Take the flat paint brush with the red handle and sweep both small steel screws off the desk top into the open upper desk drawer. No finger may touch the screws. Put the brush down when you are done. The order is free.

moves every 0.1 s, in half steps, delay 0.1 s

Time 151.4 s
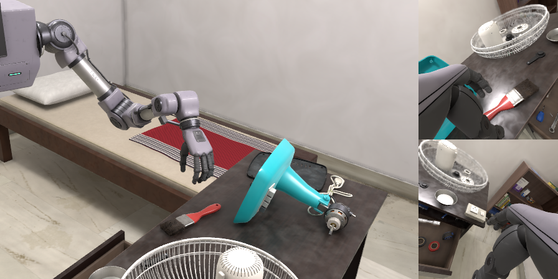C526 R368657478501600500566500425096t515488623i526605624m505606625r484606622l460602603e302671508 L490682558489599491442501582062t515492624i524415625m505414625r486415621l464414610e428669633

L500500500
hold
hold
hold
hold
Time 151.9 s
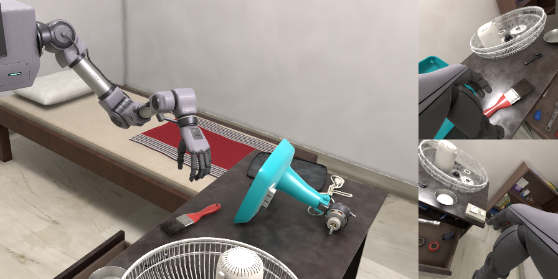C526 R368657478501600500566500425096t515488623i526605624m505606625r484606622l460602603e302671508 L488682558489599491443500582062t515492624i524415625m505414625r486415621l464414610e428668634

hold
hold
hold
hold
hold
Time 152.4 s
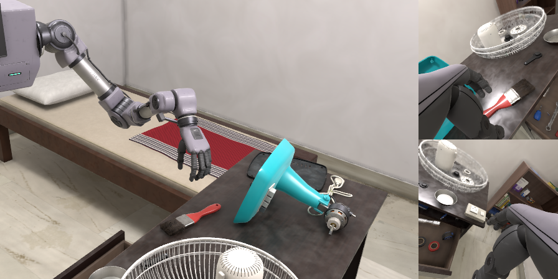C526 R368657478501600500566500425096t515488623i526605624m505606625r484606622l460602603e302671508 L488682558489599491443500582062t515492624i524415625m505414625r486415621l464414610e428668634

hold
hold
hold
hold
hold
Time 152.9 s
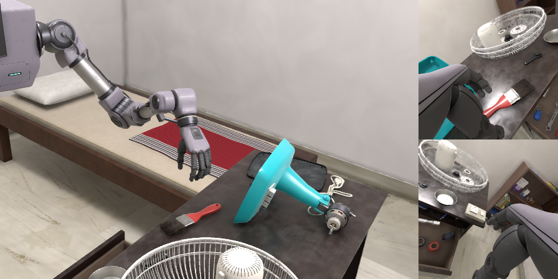C526 R368657478501600500566500425096t515488623i526605624m505606625r484606622l460602603e302671508 L488682558489599491443500582062t515492624i524415625m505414625r486415621l464414610e428668634

done
